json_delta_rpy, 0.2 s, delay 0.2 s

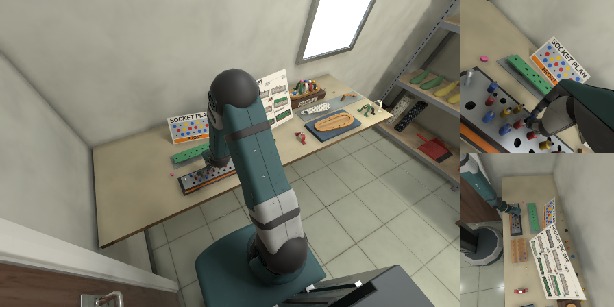R 532 38 851, 2 0 -100, 100 5 2, 1, tips 15 35 125, 16 58 126, 6 45 63. Base. Head -23 52. Camera 9 144 1621, 57 -24 -79, -38 -92 0

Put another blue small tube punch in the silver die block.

{"arm": {"grip": 0.00, "thumb": {"thumb_x": -0.7, "thumb_y": -4.1, "thumb_z": 1.5}, "index": {"index_x": -1.8, "index_y": 5.4, "index_z": 2.1}}}
